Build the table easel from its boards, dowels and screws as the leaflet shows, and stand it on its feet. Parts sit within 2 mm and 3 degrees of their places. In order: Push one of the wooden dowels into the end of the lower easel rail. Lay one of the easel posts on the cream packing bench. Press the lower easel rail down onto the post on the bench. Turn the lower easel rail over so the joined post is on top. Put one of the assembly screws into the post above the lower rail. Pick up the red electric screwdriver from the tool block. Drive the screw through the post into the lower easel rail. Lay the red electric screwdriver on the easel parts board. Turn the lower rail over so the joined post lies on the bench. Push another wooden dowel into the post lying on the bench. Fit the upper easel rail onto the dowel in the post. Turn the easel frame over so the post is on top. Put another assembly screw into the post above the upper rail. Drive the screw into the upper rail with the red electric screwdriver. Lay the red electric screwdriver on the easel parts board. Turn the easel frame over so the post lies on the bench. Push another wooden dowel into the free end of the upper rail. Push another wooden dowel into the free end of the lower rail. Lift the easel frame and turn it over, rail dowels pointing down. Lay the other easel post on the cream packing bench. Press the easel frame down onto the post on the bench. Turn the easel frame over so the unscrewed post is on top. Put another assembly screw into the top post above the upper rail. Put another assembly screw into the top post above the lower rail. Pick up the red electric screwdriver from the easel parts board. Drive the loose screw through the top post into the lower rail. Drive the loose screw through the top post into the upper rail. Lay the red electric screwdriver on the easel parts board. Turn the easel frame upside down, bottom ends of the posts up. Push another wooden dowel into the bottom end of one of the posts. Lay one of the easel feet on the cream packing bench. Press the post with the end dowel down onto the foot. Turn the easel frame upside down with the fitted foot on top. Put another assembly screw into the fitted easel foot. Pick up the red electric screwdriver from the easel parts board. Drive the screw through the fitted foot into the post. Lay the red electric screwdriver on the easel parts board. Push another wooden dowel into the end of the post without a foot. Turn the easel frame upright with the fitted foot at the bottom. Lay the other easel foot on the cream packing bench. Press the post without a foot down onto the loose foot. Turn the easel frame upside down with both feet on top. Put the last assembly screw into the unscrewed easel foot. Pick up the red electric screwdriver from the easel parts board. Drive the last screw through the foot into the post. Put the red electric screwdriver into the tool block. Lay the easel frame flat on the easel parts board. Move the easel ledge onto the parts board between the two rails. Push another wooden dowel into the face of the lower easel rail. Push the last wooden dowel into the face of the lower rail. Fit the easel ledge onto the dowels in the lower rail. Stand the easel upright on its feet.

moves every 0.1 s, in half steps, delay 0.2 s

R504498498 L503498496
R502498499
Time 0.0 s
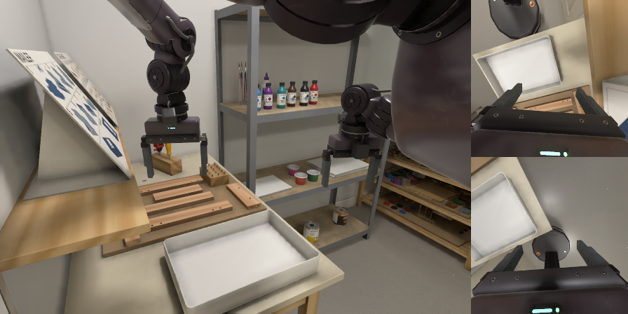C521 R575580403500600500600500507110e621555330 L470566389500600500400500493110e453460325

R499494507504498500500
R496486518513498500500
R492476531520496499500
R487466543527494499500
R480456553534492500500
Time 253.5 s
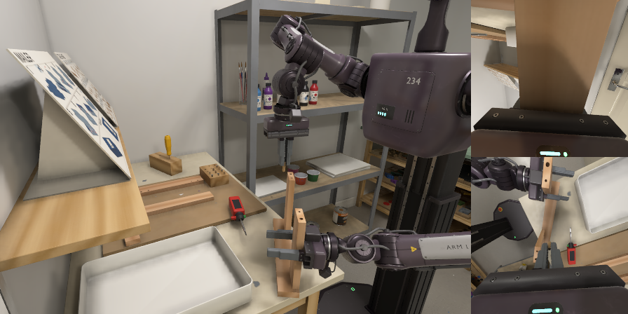C521 R538572414502600500401502490006e550483486 L522611385400498509491500400059e648578343

R506500395498522501500
R505504402500520500500
R508508412500518500500
R507512435498514501500
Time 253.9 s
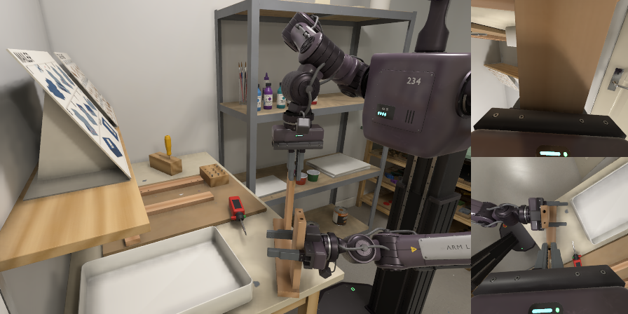C521 R539573391502600500400502506006e556487463 L522611385400498509491500400059e648578343

R503516458498508501500
R501516481498504501500
R501512497
R500506504
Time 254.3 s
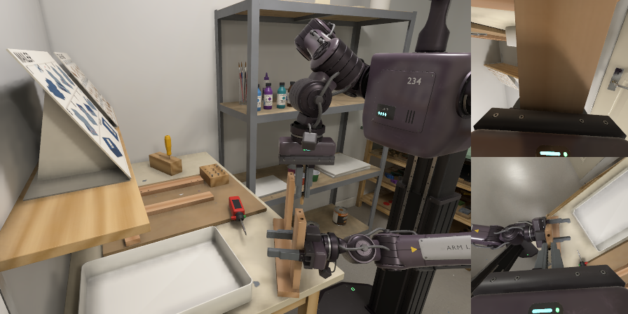C521 R540576380502600500401502513006e561493452 L522611385400498509491500400059e648578343

hold
hold
hold
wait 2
R498500505
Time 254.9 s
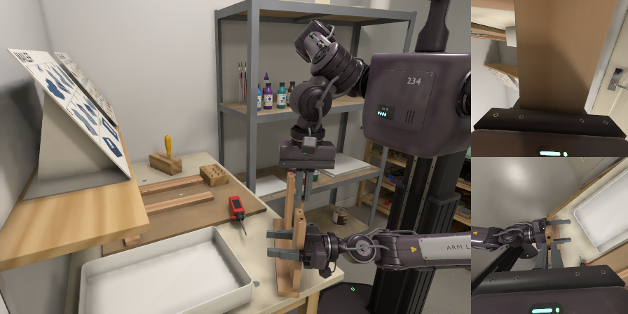C521 R540577380501600499401502513006e561493452 L522611385400498509491500400059e648578343

hold
R501500506
hold
hold
hold
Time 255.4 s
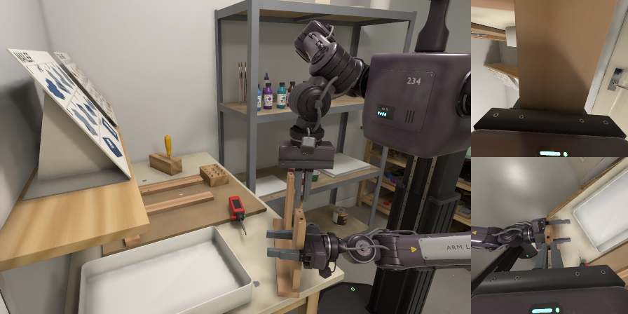C521 R540577380501600499401502513006e560493453 L522611385400498509491500400059e648578343

R501502502
R501508502503500501500
R502518499
R505526497503500501500
R504528498503500501500
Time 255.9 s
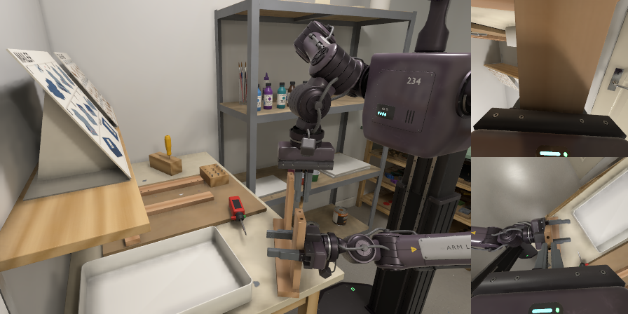C521 R540579380501600500401501513006e561495451 L522611385400498509491500400059e648578343

R502526499503500501500
R501522502
R504516503e504506491
R502520504
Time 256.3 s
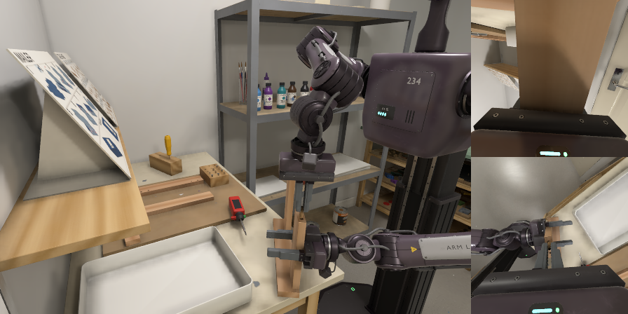C521 R540584379501600502401501513006e562498448 L522611385400498509491500400059e648578343

R502524504
hold
hold
hold
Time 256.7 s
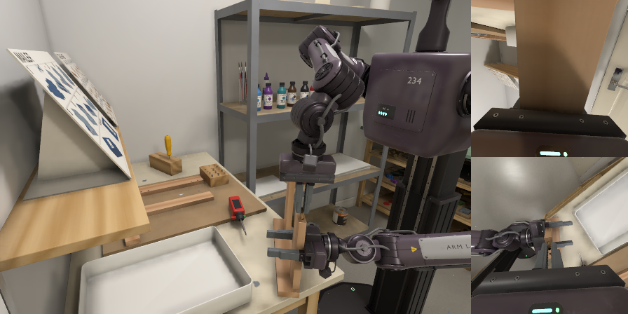C521 R540584379500600502401500513006e562497448 L522611385400498509491500400059e648578343

hold
R503520505
R503514505
R503500505
R503486505
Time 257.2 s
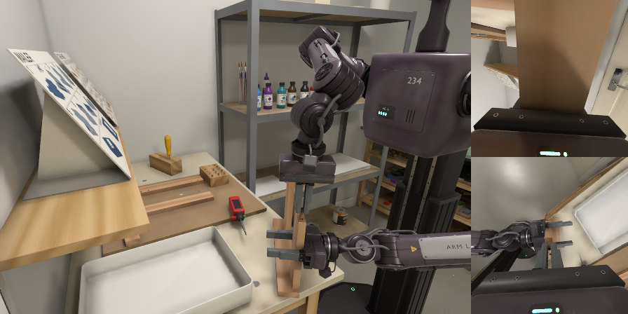C521 R540584379500600502401500513006e562497448 L522611385400498509491500400059e648578343

R503472505
R503466505
R502474504
R502484504
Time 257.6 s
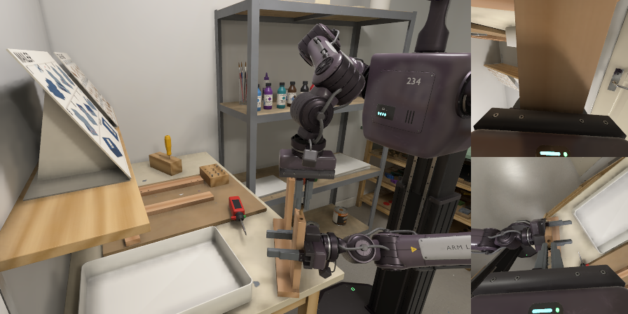C521 R540580379501600502401500513006e563495449 L522611385400498509491500400059e648578343

hold
hold
hold
R502502504
R504508503
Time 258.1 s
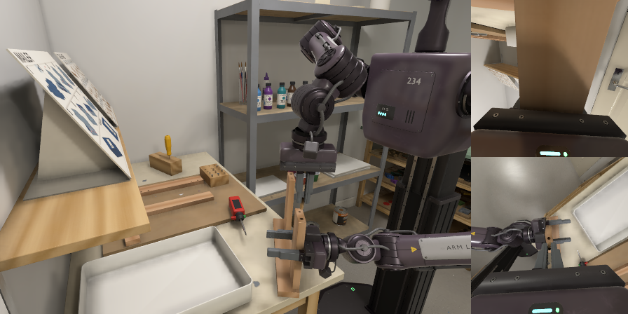C521 R540578379501600502401500513006e563494449 L522611385400498509491500400059e648578343

R504518503497500499500
R502524504496500500500
R502526504
R502524504
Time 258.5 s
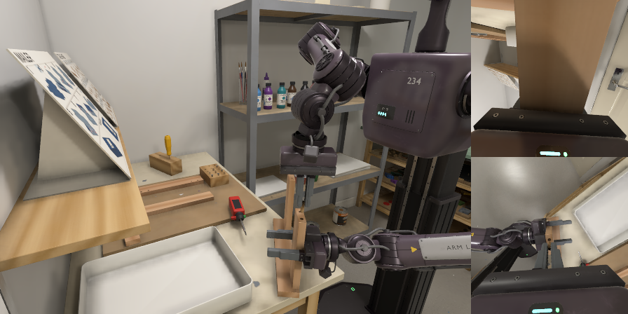C521 R541582379501600501401501513006e561495450 L522611385400498509491500400059e648578343

R501520502498500501500
R502518504
R501512502
R501514502
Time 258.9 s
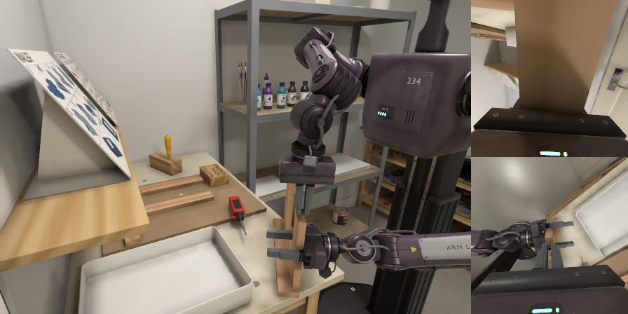C521 R541586379501600500401501513006e560498451 L522611385400498509491500400059e648578343

hold
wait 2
R501508502
R501506502500500500514
hold
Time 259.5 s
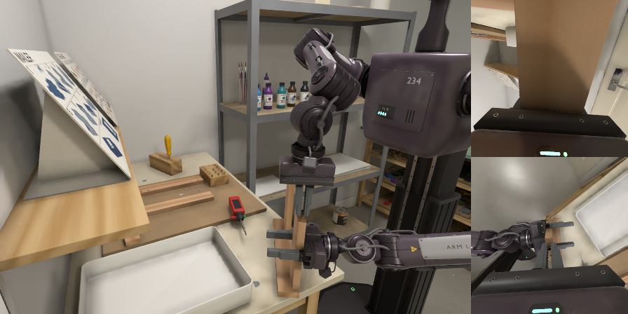C521 R541586379501600500401501514006e560498450 L522611385400498509491500400059e648578343

R501504502
hold
R501502502
R502498504
R502490504
R502484504
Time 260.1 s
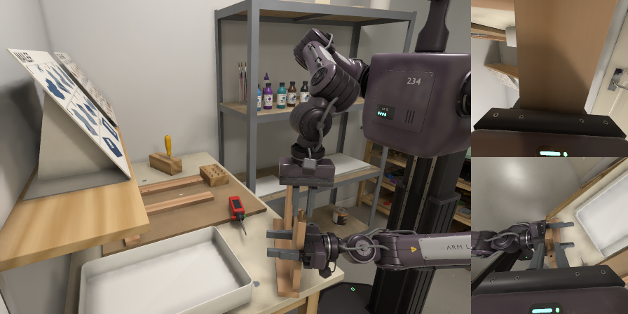C521 R541587379501600500401501513020e560498450 L522611385400498509491500400059e648578343

R502480504
R502482504
R502486504
R502492504
